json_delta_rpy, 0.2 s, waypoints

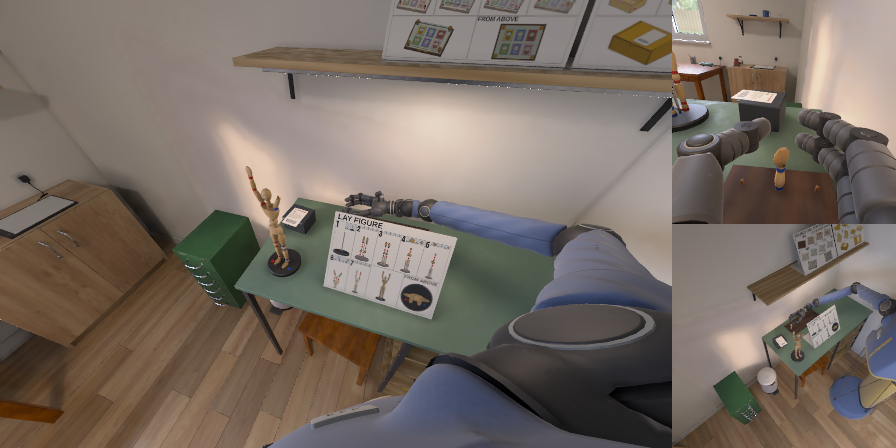R 851 -394 125, 60 78 -17, 79 -61 0, 30, tips 0 -27 177, 15 25 178, -15 25 178. Base. Head -22 44. Camera 132 -41 780, 67 -27 -69, -38 -93 0

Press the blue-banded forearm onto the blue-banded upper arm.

{"arm": {"position": {"x": 0.6, "y": 0.4, "z": -4.6}, "rotation": {"roll": 0.0, "pitch": 0.5, "yaw": 0.4}, "grip": 0.19, "thumb": {"thumb_x": 0.0, "thumb_y": 0.1, "thumb_z": -0.1}, "index": {"index_x": 0.0, "index_y": 0.1, "index_z": -0.1}, "middle": {"middle_x": 0.0, "middle_y": 0.6, "middle_z": -0.1}}, "base": {"forward": -0.1, "left": -0.2, "turn_left": 0.0}}
